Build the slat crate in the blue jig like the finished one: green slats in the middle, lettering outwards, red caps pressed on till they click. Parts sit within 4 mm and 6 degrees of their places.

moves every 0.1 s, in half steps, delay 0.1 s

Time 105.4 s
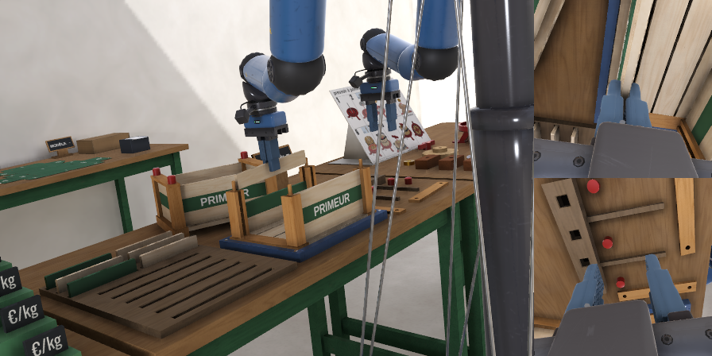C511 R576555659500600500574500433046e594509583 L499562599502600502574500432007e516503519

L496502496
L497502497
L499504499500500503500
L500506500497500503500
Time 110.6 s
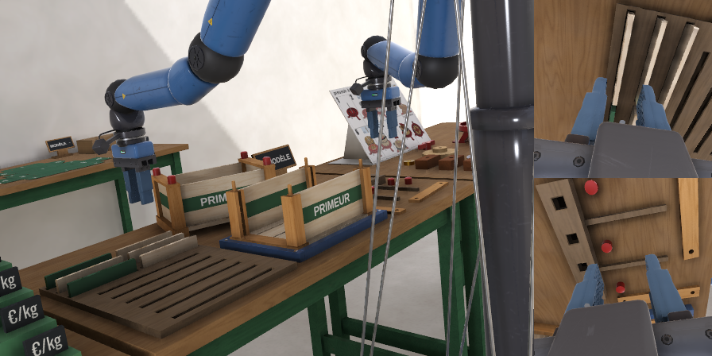C511 R576563659500600500574500433046e594517583 L425570578500600500573500432034e482497524

R500546500e500540500 L500544500e500540500
R500536500e500540500 L500538500e501542499
R500522500e499536501 L500524500e503540497
hold
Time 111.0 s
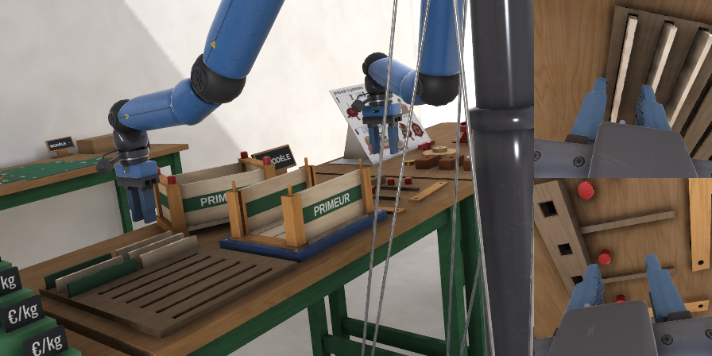C511 R576572659500600500574500433046e594526583 L425579579500600500573500432034e482506524

hold
R501498499
hold
hold
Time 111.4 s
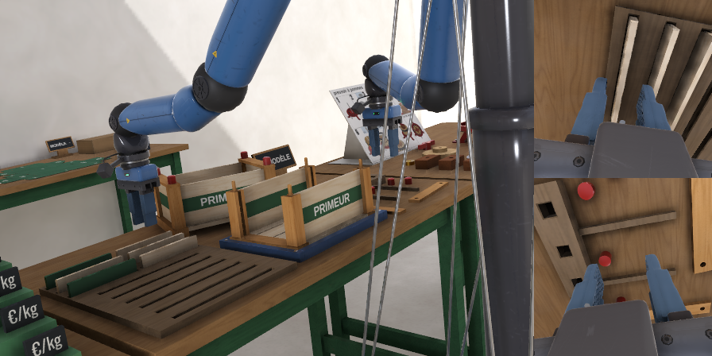C511 R576572659500600500574500433046e594526583 L425579579500600500573500432034e482506524

L496520496
L492540488500500500487
L493544490
L496542496
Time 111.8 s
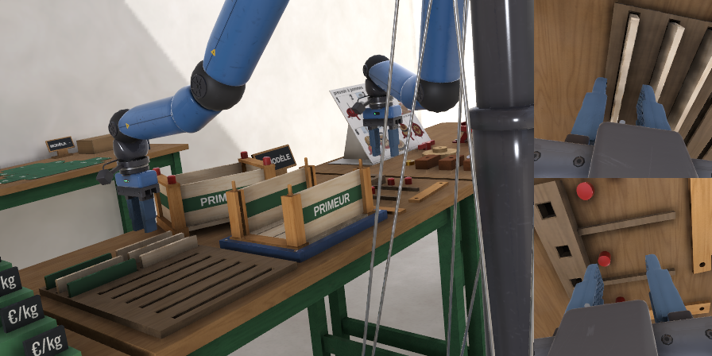C511 R576572659500600500574500433046e594526583 L424585577500600500573500432034e480505525

L497538497
L499530499
L500518500
hold
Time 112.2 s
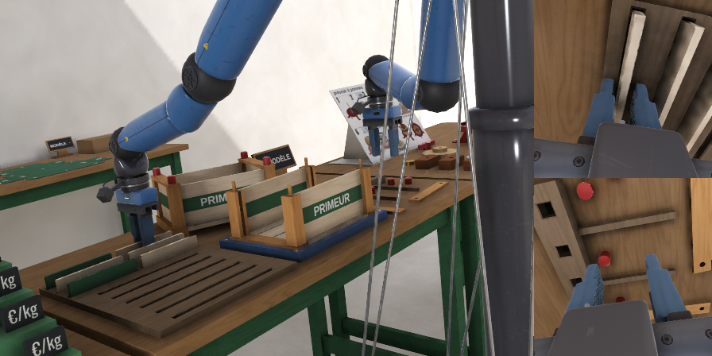C511 R576572659500600500574500433046e594526583 L423593577500600500573500432021e477501527

hold
L500498500500500500479
hold
hold
hold
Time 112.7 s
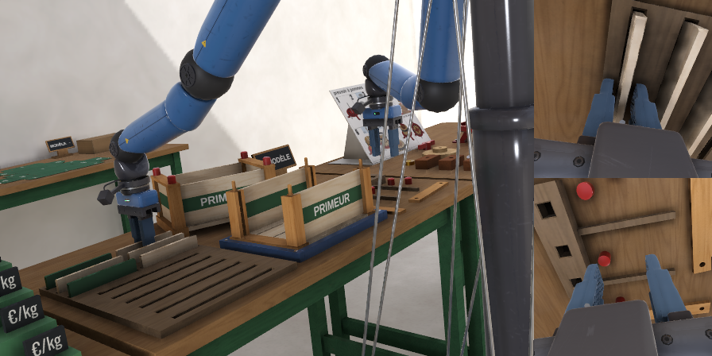C511 R576572659500600500574500433046e594526583 L424593577500600500573500432017e477501528

hold
hold
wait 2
L500480500
L500456500
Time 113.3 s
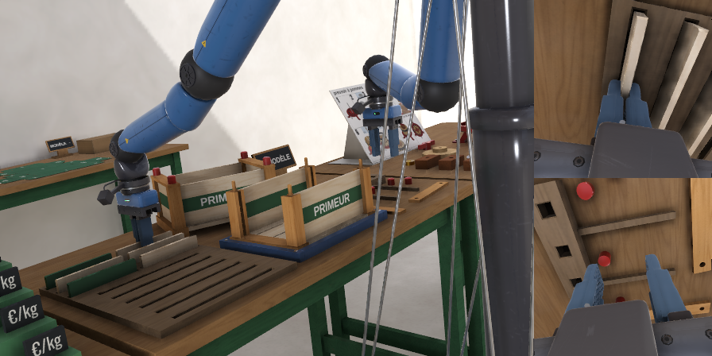C511 R576572659500600500574500433046e594526583 L423592577500600500573500432007e478502527

L501434499
L501416499
L501402499
L504396502500498500500
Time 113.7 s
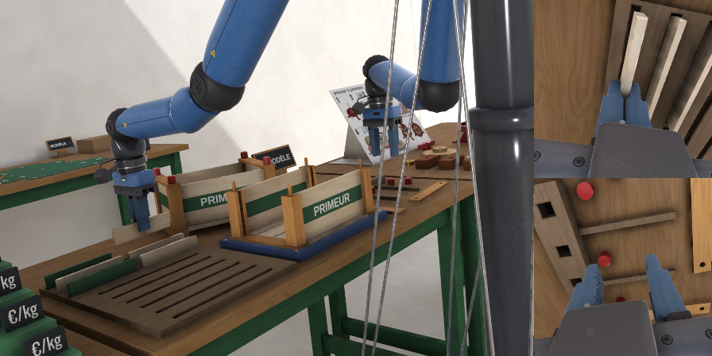C511 R576572659500600500574500433046e594526583 L423576577500600500573500432007e482508523

L518398508500492500500
L536408518499484499500
L563440534499474499500
L585470546499464499500
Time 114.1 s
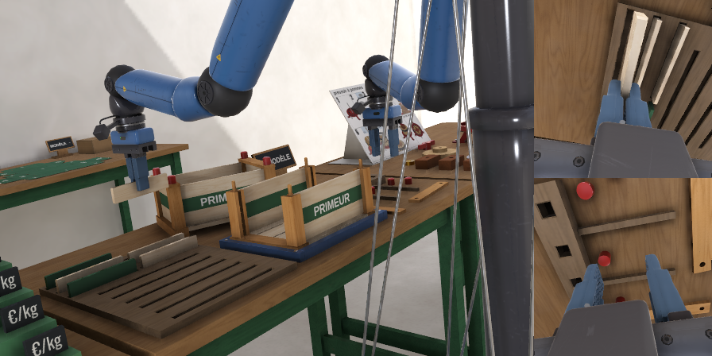C511 R576572659500600500574500433046e594526583 L429555580499600500579501439007e486509524

L598490551499458499500
L599498549501458499500
L599502546501458499500
L601500542500458500500
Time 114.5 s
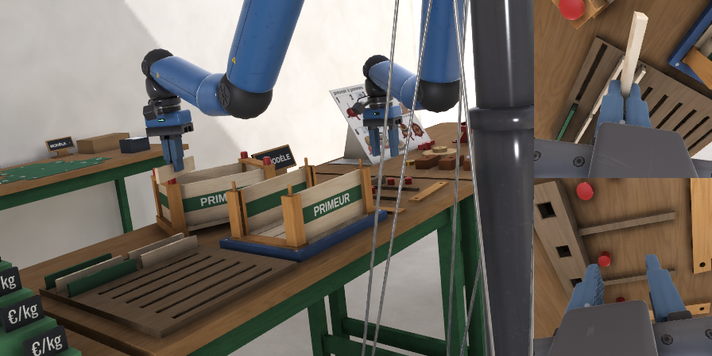C511 R576572660500600500574500433046e594526583 L451553591500600500594500466007e496512527

L602498538500458500500
L602500532501458499500
L604500528500456497500
L607500522499456499500
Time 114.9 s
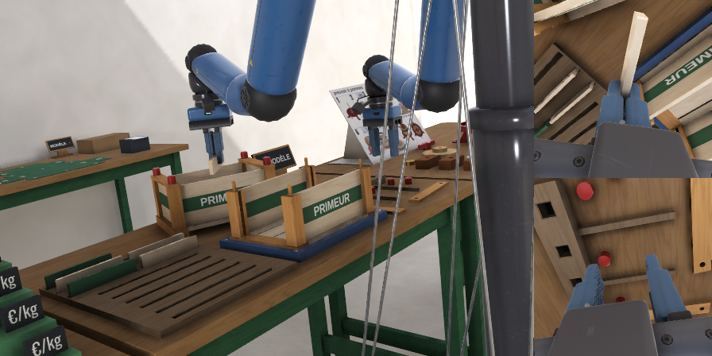C511 R576572659500600500574500433046e594526583 L474553599499600500600501498007e506515528

L608500518500458500500
L607500517501458499500
L607500514501456499500
L607498514500458500500
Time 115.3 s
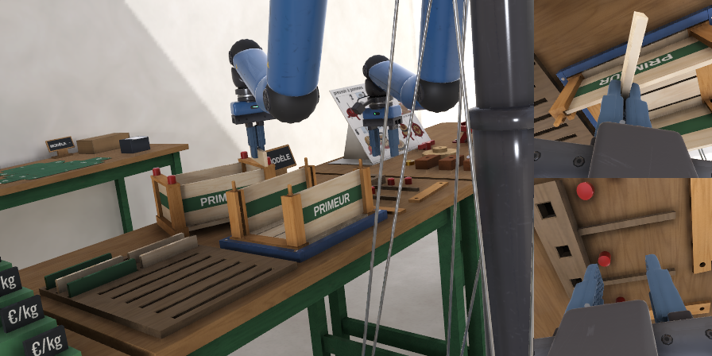C511 R576572659500600500574500433046e594526583 L498553603500600500595500531007e516516528

L607498514499458499500
L607500514500458497500
L603500512501460499500
L593500511500462500500
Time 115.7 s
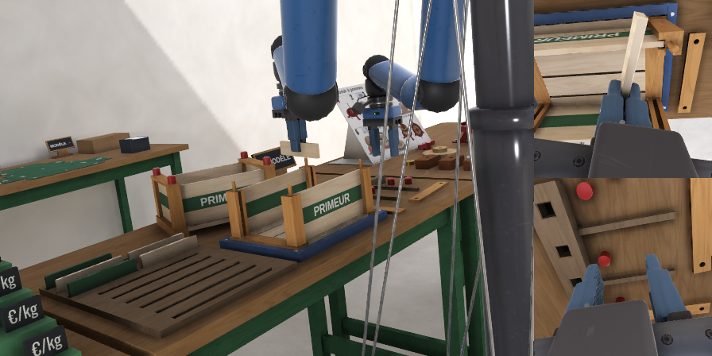C511 R576572659500600500574500433046e594526583 L522553606500600500580500560007e525516529

L568508507500472500500
L540514504501484499500
L516510502
L503504500
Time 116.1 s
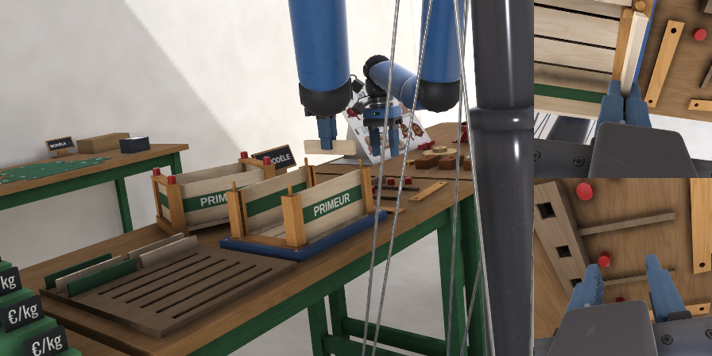C511 R576572659500600500574500433046e594526583 L535555608500600500568500573007e529515530

hold
hold
L499502501501498501500
L497508503504498504500
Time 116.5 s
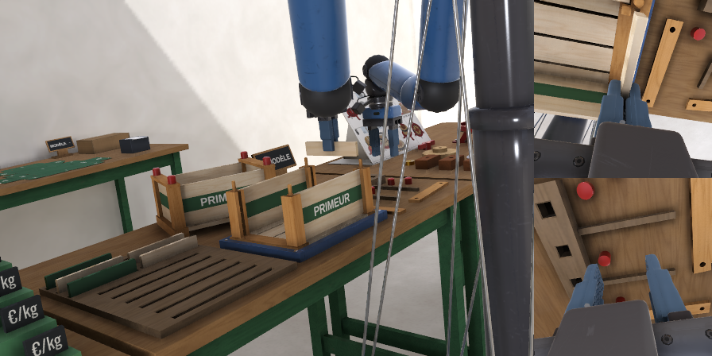C511 R576572659500600500574500433046e594526583 L535556608500600500568500573007e529515530

L499512501504500504500
L499514499504500504500
L501516499
L501516499503500503500
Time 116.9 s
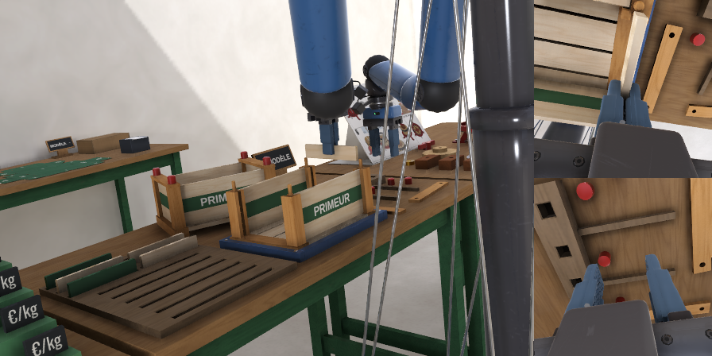C511 R576572659500600500574500433046e594526583 L535559608497600503567500574007e529517528

L500516500
L500516500
L501510499
L503504497
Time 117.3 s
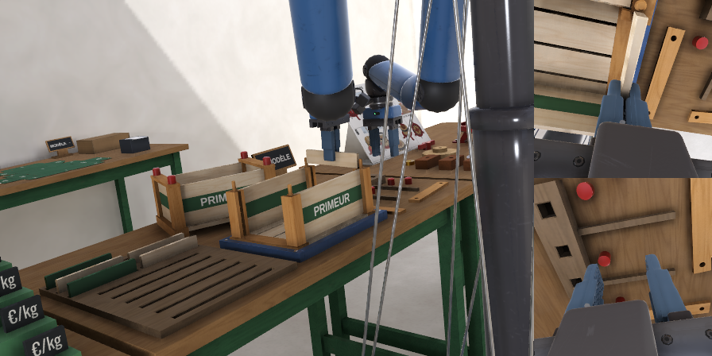C511 R576572659500600500574500433046e594526583 L535562608496600504567500574007e530517527

L503502497
L503502497
L501504499497500497500
L500506500496500496500
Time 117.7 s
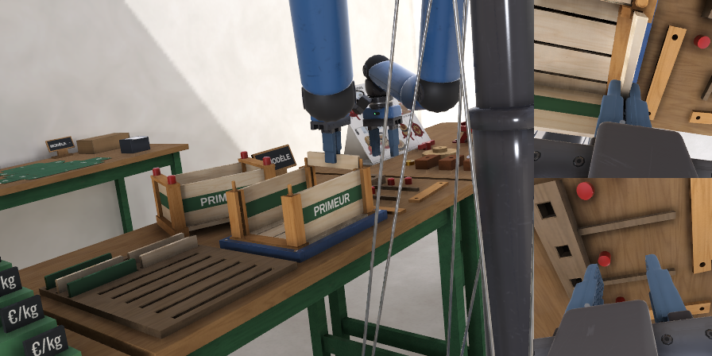C511 R576572659500600500574500433046e594526583 L536563607496600504567500574007e530517527

L497510500494500494500
L497512500494500494500
L499508501
hold
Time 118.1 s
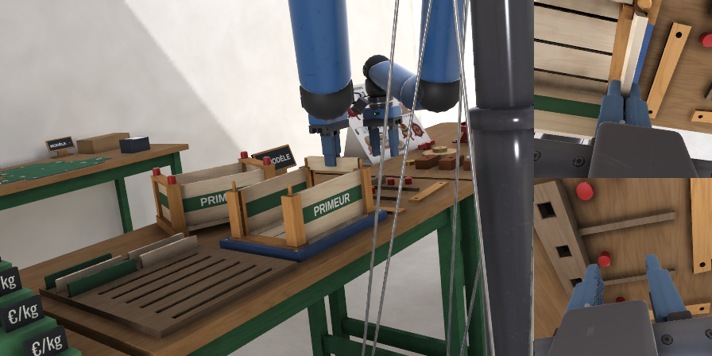C511 R576572659500600500574500433046e594526583 L535565608500600500567500574007e529516529

hold
L500522500
L500546500
L499558501
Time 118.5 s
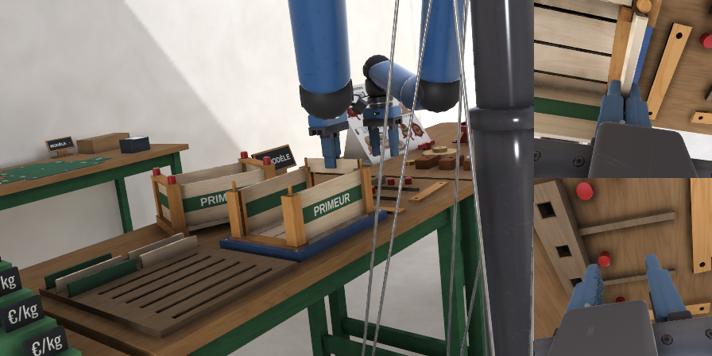C511 R576572659500600500574500433046e594526583 L535569608500600500567500574007e529516528

L499562501
L500562500
L501558499
L501544499
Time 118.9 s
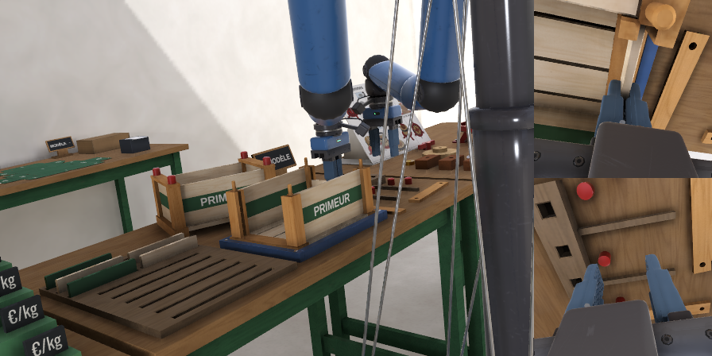C511 R576572659500600500574500433046e594526583 L535583608500600500567500574007e529516529

L500528500
L500512500
hold
hold
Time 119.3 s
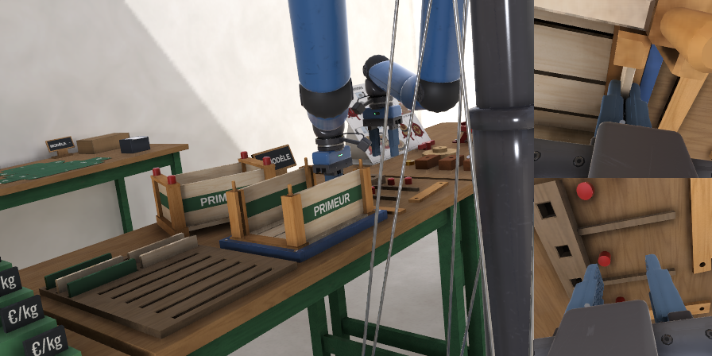C511 R576572659500600500574500433046e594526583 L535588608500600500567500574007e529516529

L500500500500500500527
hold
hold
hold
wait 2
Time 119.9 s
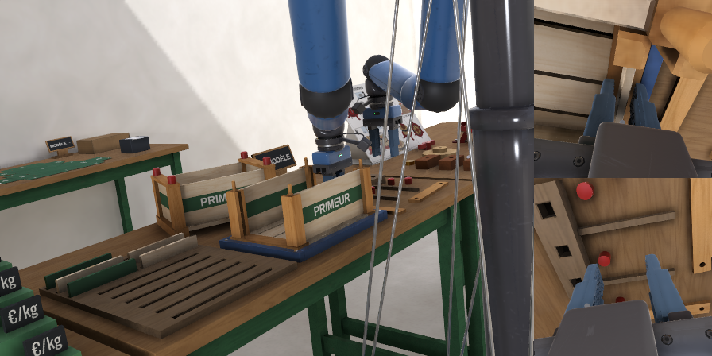C511 R576572659500600500574500433046e594526583 L535588608500600500568500574033e529516529

hold
hold
L500488500
L500466500
L499440499
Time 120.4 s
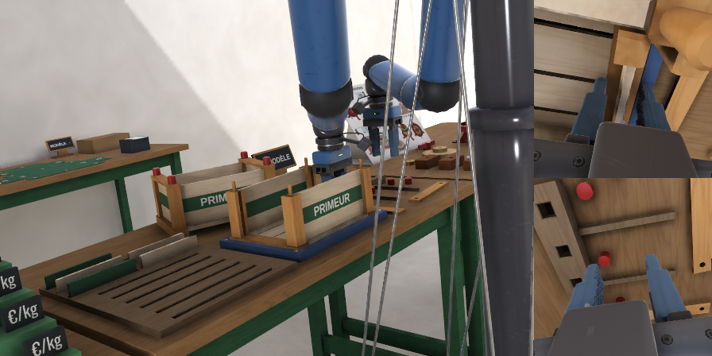C511 R576572659500600500574500433046e594526583 L535586608500600500568500574034e529516529

L499416499
L485410495500506500500
L458422488500514500500
L430448481497520500500
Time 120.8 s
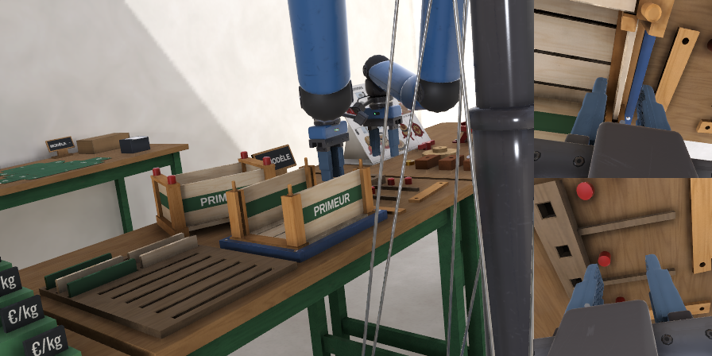C511 R576572659500600500574500433046e594526583 L533568607500600501570499571034e527517527

L410478478497528500500
L397496476500532500500
L396500475500532500500
L397500473499530501500
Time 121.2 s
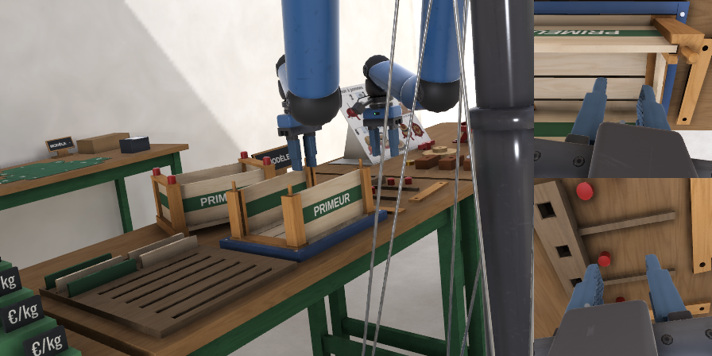C511 R576572659500600500574500433046e594526583 L512564602501600500584499555034e519519523

L399500475499530501500
L400500473500532500500
L400500471501532501500
L399500469500532503500
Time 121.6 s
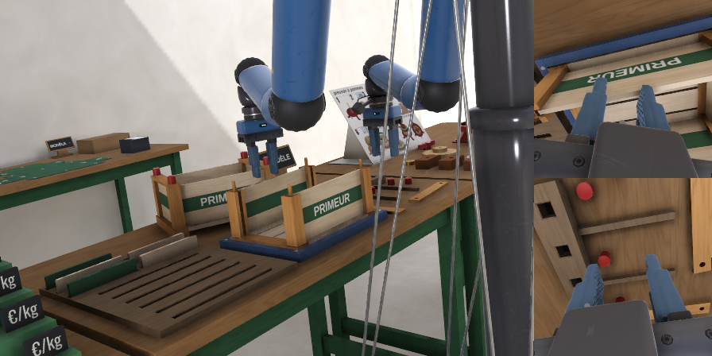C511 R576572659500600500574500433046e594526583 L489564596501600500594499533034e512519521

L400500468499532501500
L402500466500532500500
L403500465500532500500
L403498462501532501500
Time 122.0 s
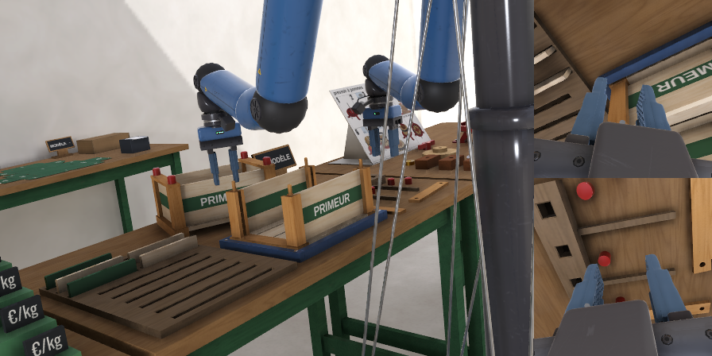C511 R576572659500600500574500433046e594526583 L467564589501600500600499509034e503518520

L403500459500530503500
L403500459499532501500
L405498458500532500500
L406500457501532501500
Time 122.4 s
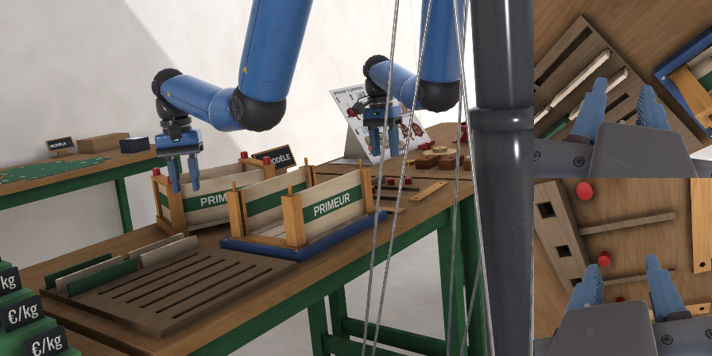C511 R576572659500600500574500433046e594526583 L445564580501600500599499484034e494515519

L406504454500532503500
L408506450499532501500
L412508445500530500500
L417510441500530500500
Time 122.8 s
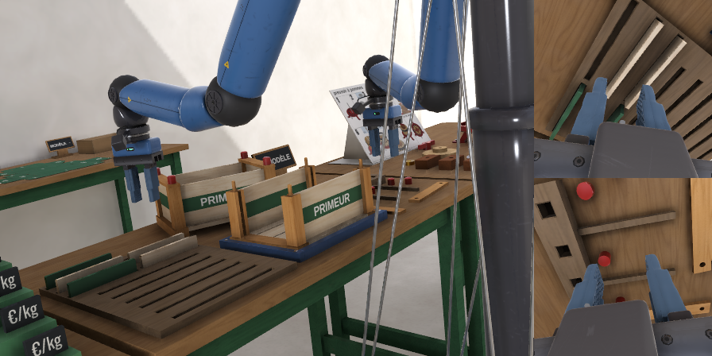C511 R576572659500600500574500433046e594526583 L424565569501600500592499461034e483511517

L418514437499530501500
L421516437500530503500
L425514442501528501500
L438510452500524500500
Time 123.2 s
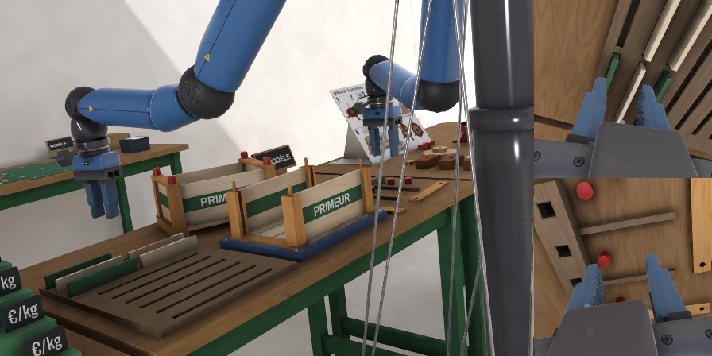C511 R576572659500600500574500433046e594526583 L406569555500600500581500441034e473506513

L456508465499518501500
L475504480500510503500
L492500491
L499498499500500500500
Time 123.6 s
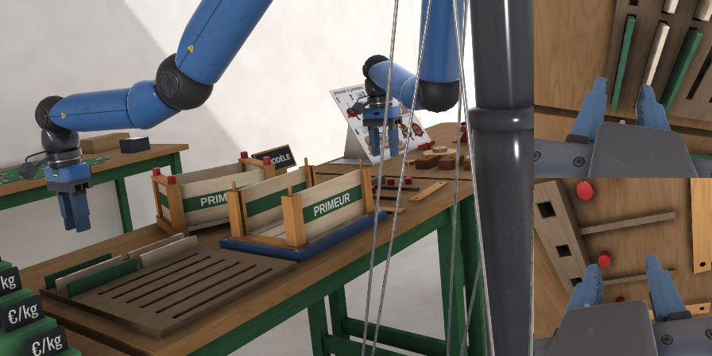C511 R576572659500600500574500433046e594526583 L397570548500600500573500432034e468503512

hold
hold
R500504500 L500506500
R500518500e500518500 L500518500e501520499
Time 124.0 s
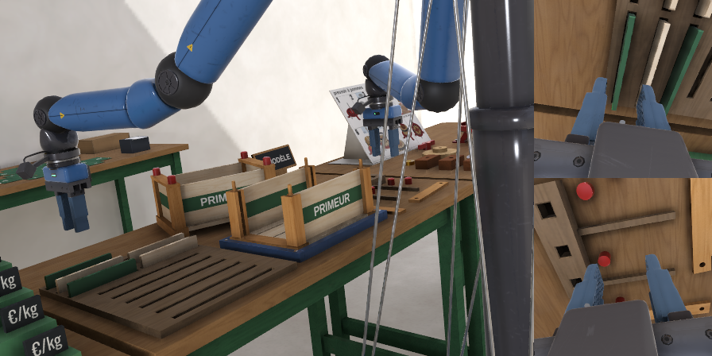C511 R576572659500600500574500433046e594526583 L397570548500600500573500432034e468502512

R500534500e500536500 L500532500e501538499
R500540500e500544500 L501540501e501546499
R500534500e500538500 L499534501e500538500
R500520500e500524500 L500520500e500524500
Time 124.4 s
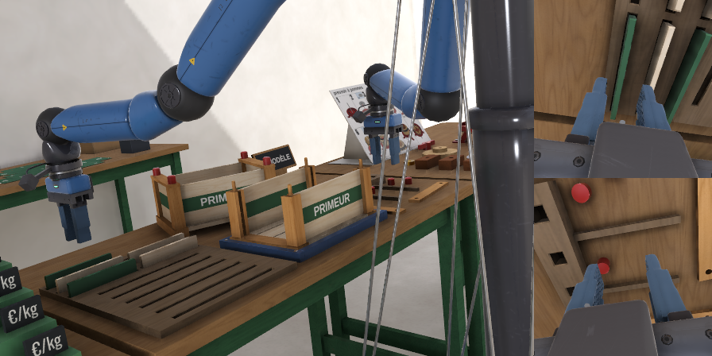C511 R576580659500600500574500433046e594534583 L397578549500600500573500432034e468511512

hold
hold
L501500499
hold
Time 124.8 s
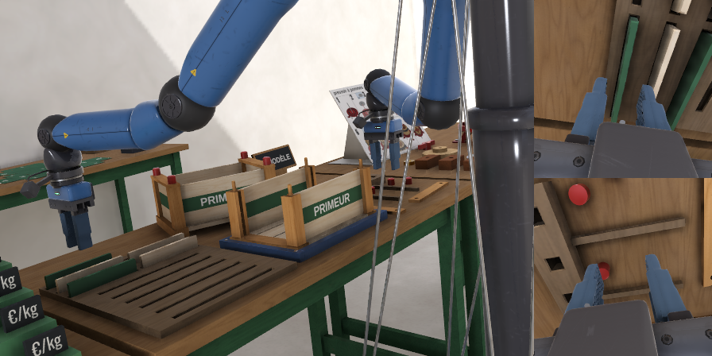C511 R576582660500600500574500433046e594535583 L397579549500600500573500432034e468512512

hold
L494520494
L490538490500500500487
L492544491
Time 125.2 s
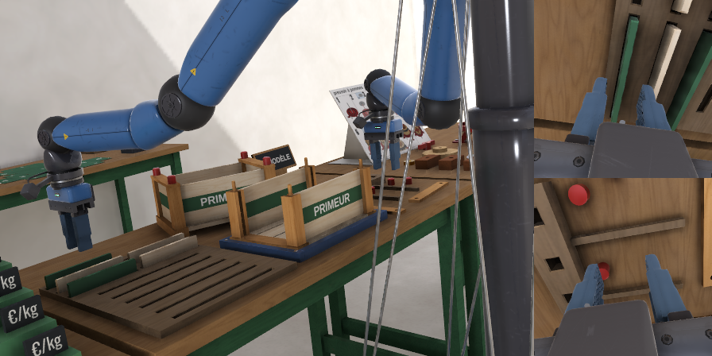C511 R576582660500600500574500433046e594535583 L397583548500600500573500432034e466510512

L496542496
L499536499
L501532499
L500518500
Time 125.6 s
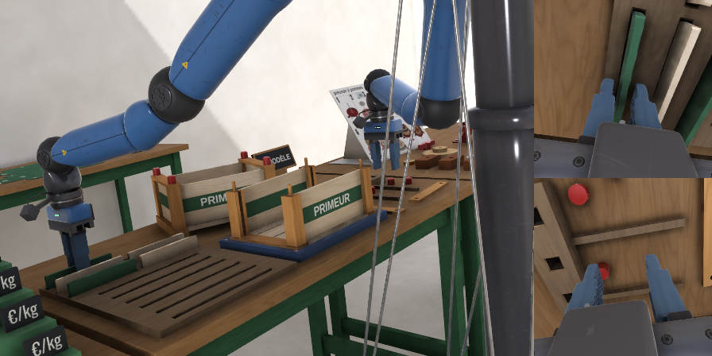C511 R576582659500600500574500433046e594535583 L396592547501600500573500432021e463506513

hold
hold
L500498500500500500479
hold
hold
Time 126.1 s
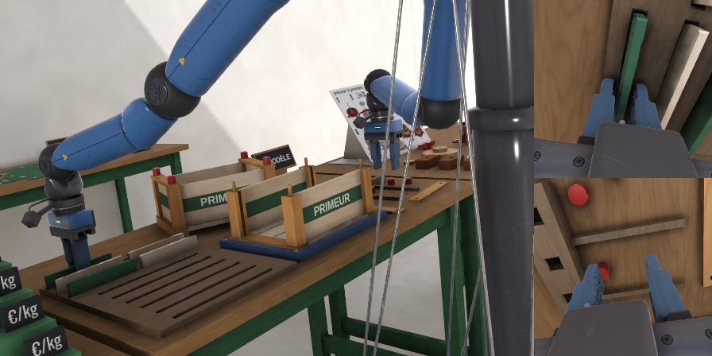C511 R576582659500600500574500433046e594535583 L396593547500600500573500432021e462506514

hold
hold
hold
hold
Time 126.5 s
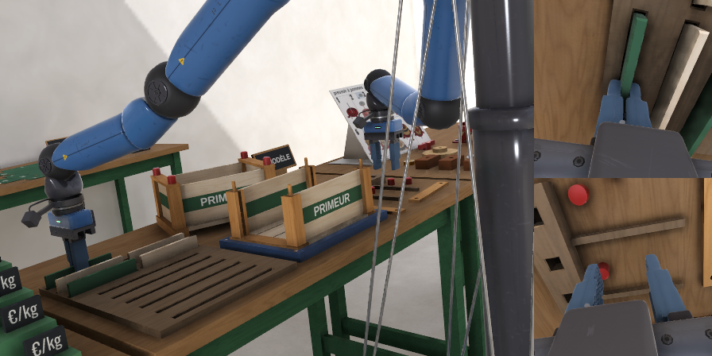C511 R576582659500600500574500433046e594535583 L396593547500600500573500432007e462506514

hold
R500496500 L501494499e503500497
R500482500e500482500 L501482499e503486497
R500466500e500466500 L500466500e501468499
R501454499e500460500 L500454500e504464499
R501450499e500460500 L501450499e507470496
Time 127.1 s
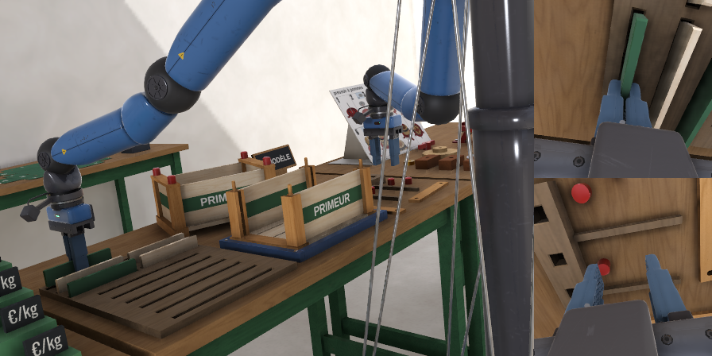C511 R576576660500600500574500433046e594529583 L396588547500600500573500432007e463501513

R500456500e500462500 L501456499e506468497
R500464500e500462500 L500462500e500464500
R500474500e500462497 L500474500e496456501
Re500474497 L500490500e494464503
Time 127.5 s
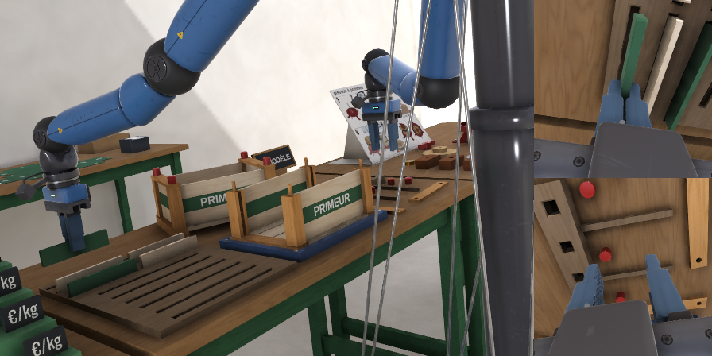C511 R576567659500600500574500433046e594521583 L396578547500600500573500432007e463492513

Le496484501
hold
hold
hold
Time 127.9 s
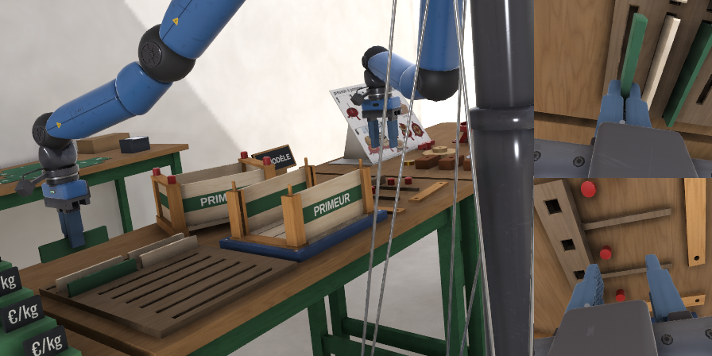C511 R576566659500600500574500433046e594520583 L396578547500600500573500432007e462490514

L522490509500494500500
L546482520500486500500
L571476529500478500500
L587468536500472500500
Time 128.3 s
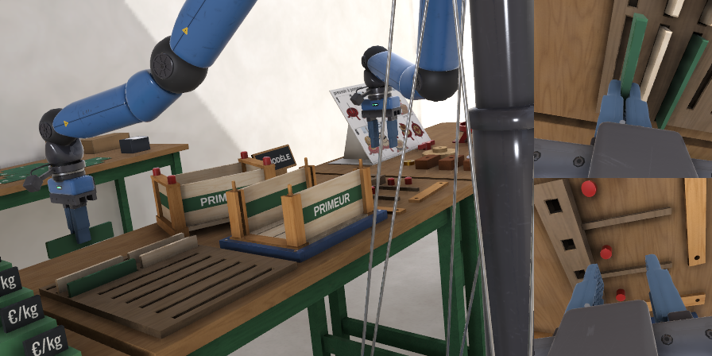C511 R576566659500600500574500433046e594520583 L402575550500600500578500438007e473501512

L597466541500470500500
L598466542500470500500
L597468543500468497500
L595468542500468497500
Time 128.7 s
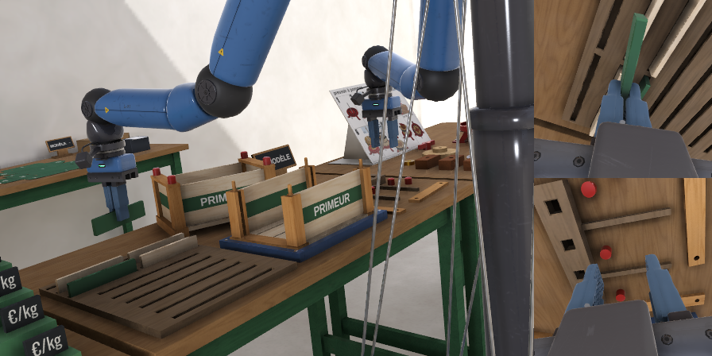C511 R576566660500600500574500433046e594520583 L423568559499600500590501457007e489511511

L598466542499468499500
L598466542499468499500
L598468542501470499500
L599470544501470499500
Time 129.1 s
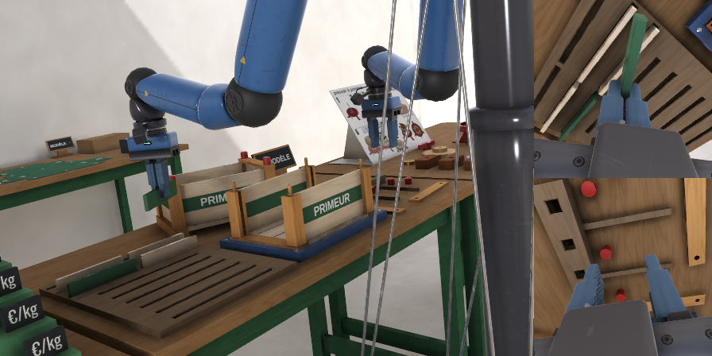C511 R576566660500600500574500433046e594520583 L444560568499600500598501481007e500515511

L599474544499468499500
L599478544499468499500
L598482545501468499500
L599486544501466499500
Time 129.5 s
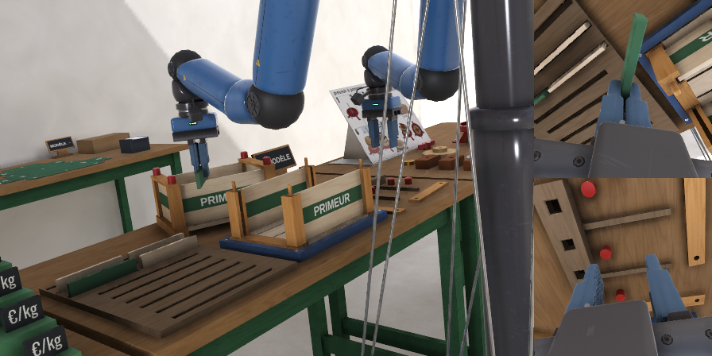C511 R576566659500600500574500433046e594520583 L467555578499600500600501505007e508516512

L601492542501466499500
L601494545500468500500
L601498545499468499500
L601500545500468497500
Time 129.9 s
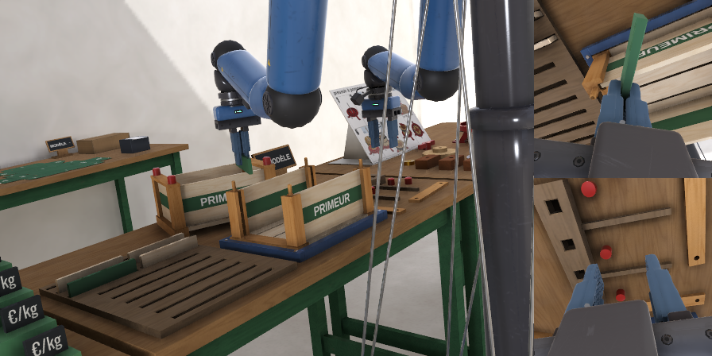C511 R576566659500600500574500433046e594520583 L489553588499600500595501530007e515516516

L601500545501468499500
L599498544501468499500
L599498544501466499500
L599500544500466500500
